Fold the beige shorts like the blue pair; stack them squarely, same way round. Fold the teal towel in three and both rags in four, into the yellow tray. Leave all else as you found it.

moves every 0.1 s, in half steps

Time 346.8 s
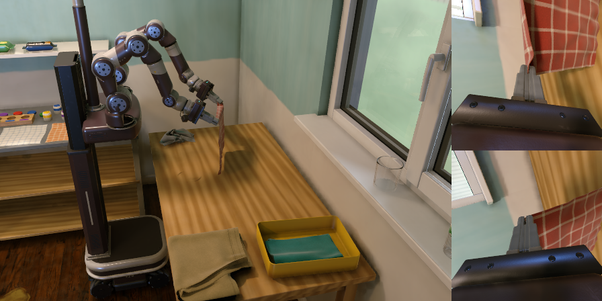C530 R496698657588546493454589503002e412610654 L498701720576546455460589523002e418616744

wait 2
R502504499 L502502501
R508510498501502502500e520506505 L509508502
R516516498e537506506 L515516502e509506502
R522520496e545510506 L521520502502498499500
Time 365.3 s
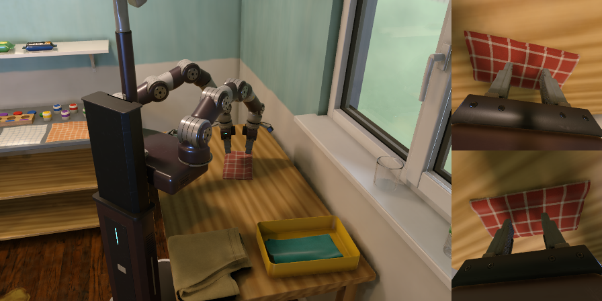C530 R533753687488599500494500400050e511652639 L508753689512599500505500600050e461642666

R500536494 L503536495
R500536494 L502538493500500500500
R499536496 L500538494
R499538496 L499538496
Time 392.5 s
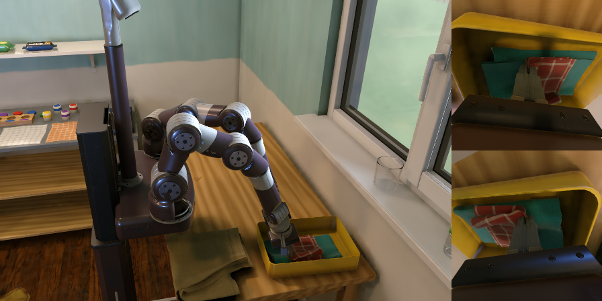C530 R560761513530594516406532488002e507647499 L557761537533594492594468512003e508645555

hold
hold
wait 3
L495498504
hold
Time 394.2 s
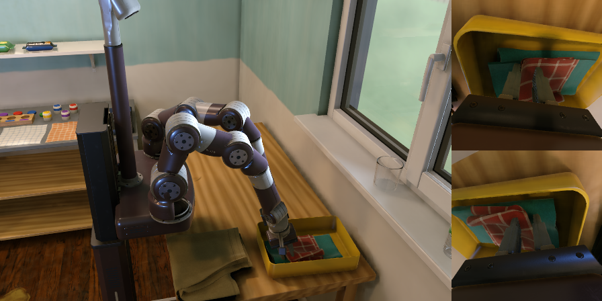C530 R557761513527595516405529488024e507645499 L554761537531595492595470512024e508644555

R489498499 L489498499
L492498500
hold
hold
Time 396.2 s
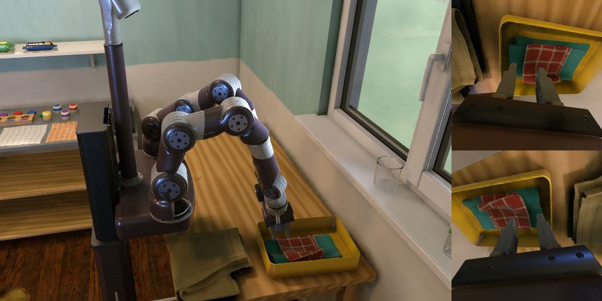C530 R549736510517597514402519488035e506618498 L546736538520597490597481512033e500622559

R491470498 L491470505501500504500
R494478500 L493476504501500504500
R496484499501498502500 L494484502
L498490501
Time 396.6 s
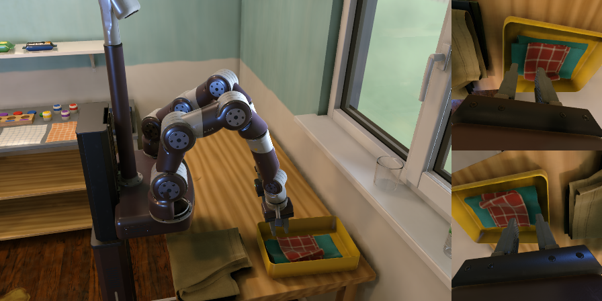C530 R548731509516598514402517488032e505614498 L545731538518598490598483512032e497618560

R498496501
hold
hold
R503498503 L496500507498494501500
R510500507 L496500516498488501500
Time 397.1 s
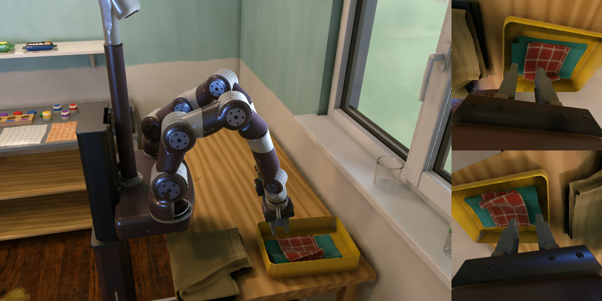C530 R549731509515598514402517488032e505614498 L545731538518598490598483514032e497618560

R518502512498502501500 L495498526499480502500
R523502514 L495498533499474504504
R527504515498500499500 L494500537499470504500
R530506517498500499503 L493500541499466502500
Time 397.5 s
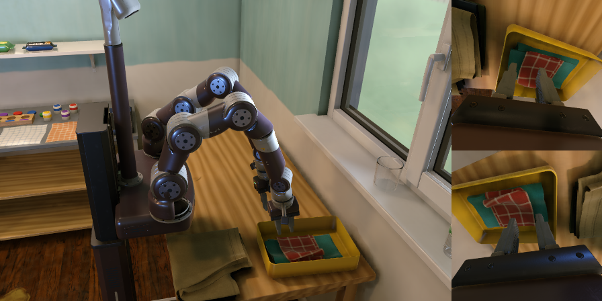C530 R554732512515598513402517488032e509616500 L544731545517598492594486531036e498617563

R530506517498500499500 L491500542499464502500
R532506516498500499500 L491500542497464505500
R530508517498500499496 L493500541497464505500
R527510515498500499495 L494500539499464504500
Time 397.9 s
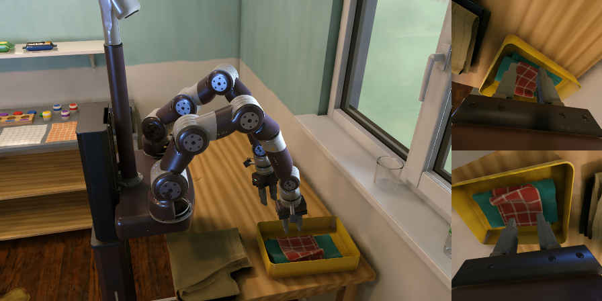C530 R560734515515598511402516488035e514619503 L543732553516599494584489553036e498616568

R525510516498502499500 L494500537499464504500
R525508514498502499500 L493500535499464504500
R522508512498500499500 L495500533499464504500
R520510513498500499500 L495500533499464504500
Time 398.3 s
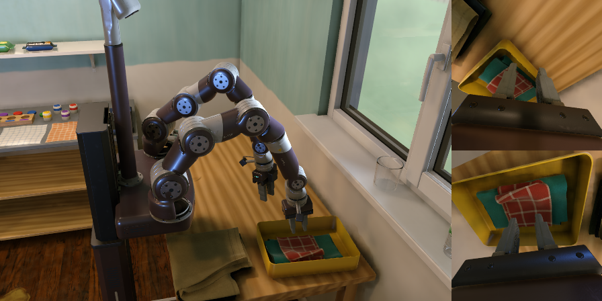C530 R567737518516598508402516488030e518623505 L542732561514599498564493577036e499616571

R518512512 L495500533497464505500
R515512510498500499500 L494502531497464505504
R515512510 L496502528499464504500
R515514510498500499500 L494502529499464504500
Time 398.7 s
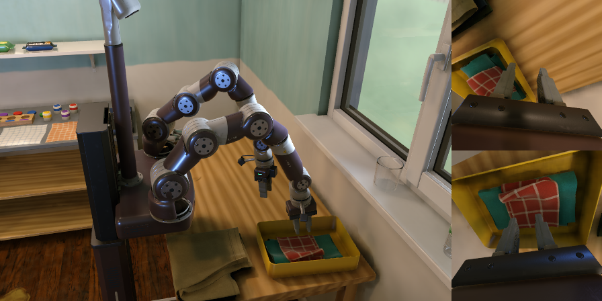C530 R571740520516599506402517488030e520627507 L542733568510599500540496591040e500616575

R515516510 L493502527499464504500
R513516511 L495502526499464504500
R513516509498500499500 L497502526497464505500
R513516509 L496502524497464505503
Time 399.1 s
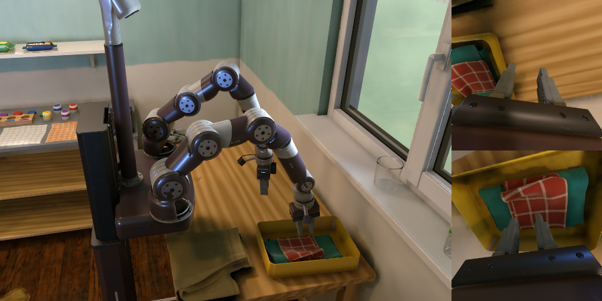C530 R574744522516599505402516488030e523632509 L541733573507600501517498598040e501617578

R511518509 L496502524499464504500
R510520507498502499500 L496502522499464504497
R510522506 L496502522499464504500
R506522507 L497502520497464505500
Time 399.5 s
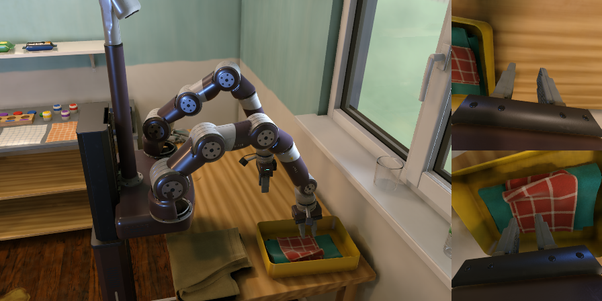C530 R578749524516599503402517488030e526637511 L540734579503600501486500599040e502618581

R506518507 L499502517497468503500
R504516505498500499500 L498502515499472502500
R501512504 L496500509501480502500
R501508502 L497500505501486502500
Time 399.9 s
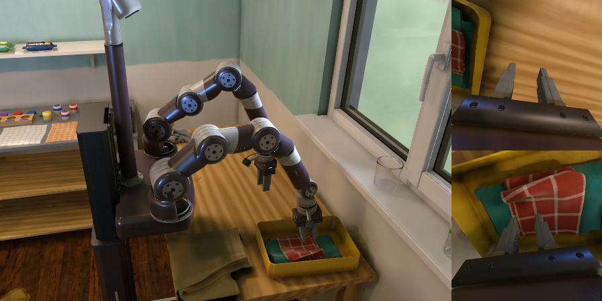C530 R579753525517599502402517488030e527641512 L540735582500600500466500594040e503619583

L499498502
L498498501500498500500
L498498501
hold
hold
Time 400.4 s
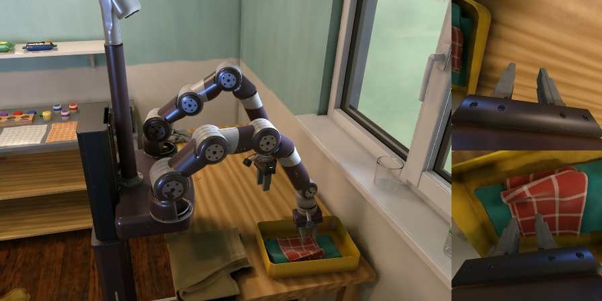C530 R579754525517599502402517488030e527641512 L540735582500600500462500593040e503619584

hold
L499498498
hold
L499498498
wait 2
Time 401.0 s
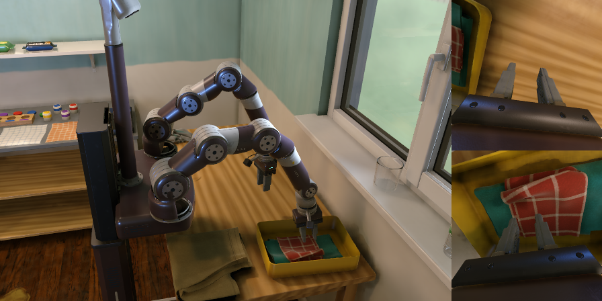C530 R579754525517599502402517488030e527641512 L541735582500600500462500593040e503619583

hold
R498502501
R498506501
R498512499
R498516499
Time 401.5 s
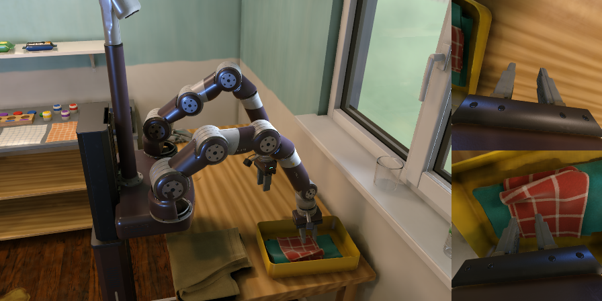C530 R579756525517599502402517488030e528643513 L541735582500600500462500593040e503619583

R498518499
R498516499
R497512497
R497506497
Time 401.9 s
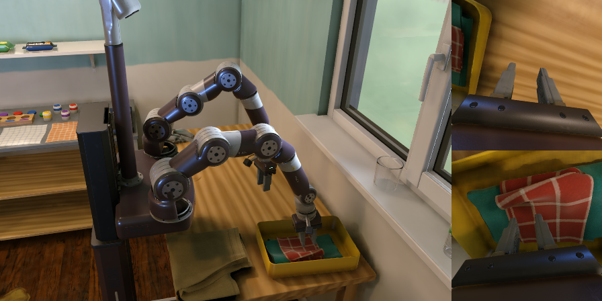C530 R579759525517599502402517488030e528646513 L541735582500600500462500593040e503619583

R498502492
R498500486
R499500482
R502498479
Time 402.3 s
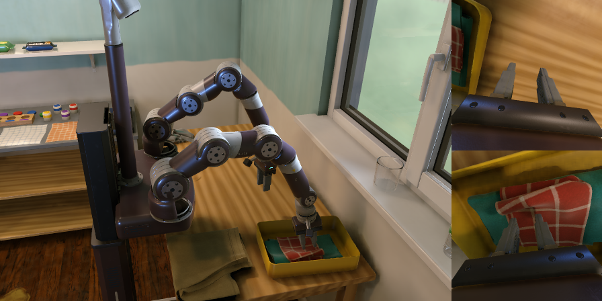C530 R579760523517599502402517488030e529646511 L541735582500600500462500593040e503619583

R502498477
R502498477
R503500480
R501500481
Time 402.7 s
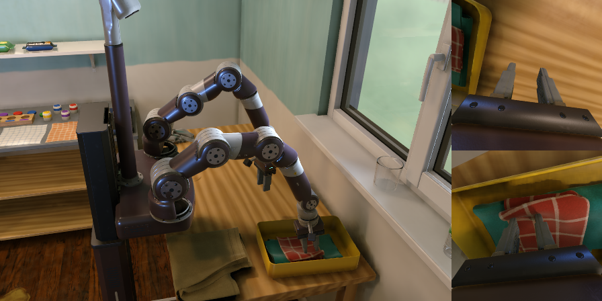C530 R580760517517599502402517488030e530646508 L541735582500600500462500593040e503619583

R501502481
R501504483
R500506485
R500506485
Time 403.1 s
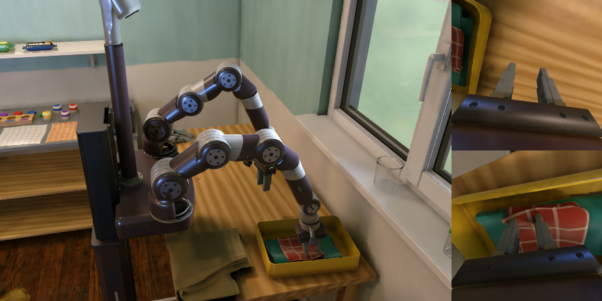C530 R580761514517599502402517488030e530647506 L541735582500600500462500593040e503619583

R499502490
R498500494
hold
hold
